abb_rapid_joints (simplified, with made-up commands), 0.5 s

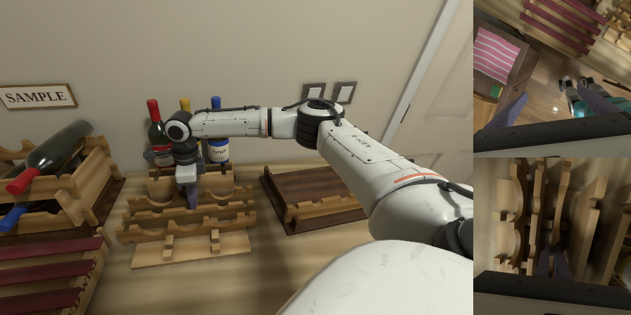R joints 88 42 -94 82 89 -84 -15, 536 -256 45, 0 0 -100, 82 -57 0, 12. L joints -10 126 45 109 135 -103 42, 320 300 358, 0 0 -100, 0 -100 0, 128. Torso joints 380. Base. Head -43 34. Camera 135 -60 507, 61 -56 -56, -68 -73 0
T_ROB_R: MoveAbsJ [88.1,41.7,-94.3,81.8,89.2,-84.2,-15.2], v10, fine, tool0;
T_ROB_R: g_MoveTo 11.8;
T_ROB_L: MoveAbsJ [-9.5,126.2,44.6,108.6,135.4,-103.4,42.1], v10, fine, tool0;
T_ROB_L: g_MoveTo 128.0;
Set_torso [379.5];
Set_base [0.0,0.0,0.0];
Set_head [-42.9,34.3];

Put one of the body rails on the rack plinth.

T_ROB_R: MoveAbsJ [90.7,42.1,-90.5,82.3,90.3,-90.0,-15.0], v150, fine, tool0;
T_ROB_R: g_MoveTo 0.0;
T_ROB_L: MoveAbsJ [-9.6,125.5,44.3,109.9,134.9,-102.6,42.5], v20, fine, tool0;
Set_torso [387.0];
Set_base [-0.1,0.0,0.0];
